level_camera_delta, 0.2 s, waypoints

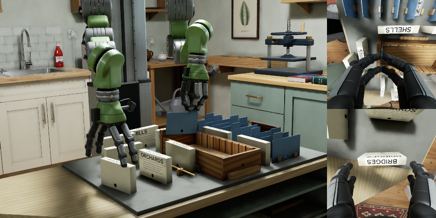R -151 336 1115, 0 100 0, 73 0 -69, 126, tips 18 -74 147, 18 74 147, -18 74 147, -18 -74 147. L 93 276 1472, -11 99 -7, 58 0 -81, 0, tips 18 7 146, 18 -6 146, -18 -7 146, -18 7 146. Base. Camera 446, -1 19 98, 100 3 0

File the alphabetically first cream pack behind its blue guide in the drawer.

R500500500i500500500m500500500r500500500 L496506497505500493500t500492496i500511494m500512494r500488494 B500500500
